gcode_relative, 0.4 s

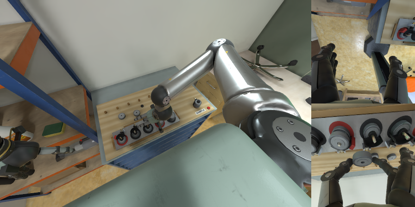R 411 -141 970, 44 7 -90, -3 100 7, 45, tips 0 -33 145, 23 89 139, 0 29 146, -23 94 136. L 348 313 1105, 0 0 -100, 0 -100 0, 126, tips 0 76 145, 23 -74 147, 0 -74 147, -23 -74 147. Base. Camera 120 -32 1551, 52 -25 -81, -43 -90 0

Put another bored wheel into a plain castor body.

T1 G91 G1 X-23.9 Y33.5 Z-1.3 A0.0 B0.0 C0.0 S30.2
T2 G91 G1 X0.1 Y1.7 Z-0.5
